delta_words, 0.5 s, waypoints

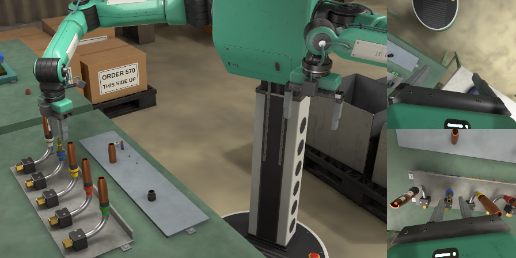R -417 721 1323, 0 100 -1, 77 0 -63, 36. L 286 552 1086, 0 100 0, 85 0 -52, 110. Base. Camera 884, 0 47 88, 100 1 0

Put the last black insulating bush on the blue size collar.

R right 91 down 5 near 37 tipaway 0 L right 0 B500500500
